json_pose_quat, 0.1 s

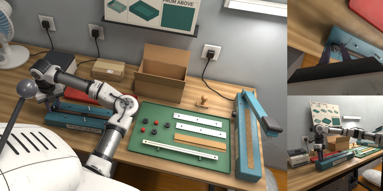R 643 309 78, -1 -1 -100, 69 -72 0, 32. Base. Camera 58 -219 945, 66 14 -74, 26 -97 5
{"arm": {"position": [0.643, 0.309, 0.078], "rotation": [0.002, 0.927, 0.374, -0.004], "gripper": 0.032}, "base": [0.000, 0.000, 0.000]}

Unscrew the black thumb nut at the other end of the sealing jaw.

{"arm": {"position": [0.643, 0.310, 0.078], "rotation": [0.001, 0.993, 0.121, -0.004]}}
